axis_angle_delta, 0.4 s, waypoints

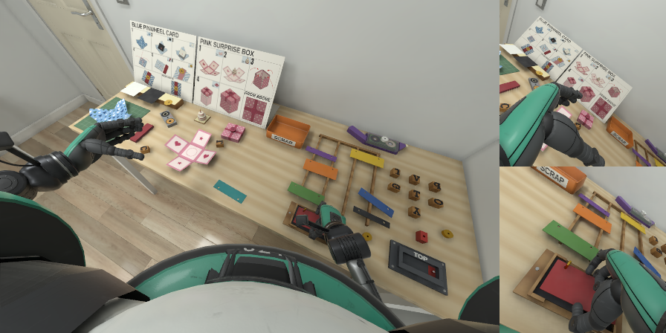R 276 -182 17, 4 15 -99, 94 -34 -2, 34, tips 15 14 109, 15 80 110, 6 45 63, -10 43 56, -22 41 51. L 349 321 285, 43 -84 -34, -90 -44 -4, 96, tips 15 12 123, 21 -106 124, 4 -106 125, -13 -107 122, -28 -104 102. Base. Camera 80 9 617, 55 7 -84, 12 -99 0

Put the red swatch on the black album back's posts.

right position: 0.0 0.0 -0.6; rotation: 0.21 -0.97 -0.06 0.8; gripper: 1.9; thumb: 0.0 0.7 -0.2; index: 0.1 -0.8 -0.1; middle: 0.0 0.0 0.0; ring: 0.0 -0.1 0.0; little: 0.0 0.0 0.0
left position: -0.1 0.0 -0.1; rotation: 0.94 -0.27 0.23 0.1
base: 0.0 0.0 0.0
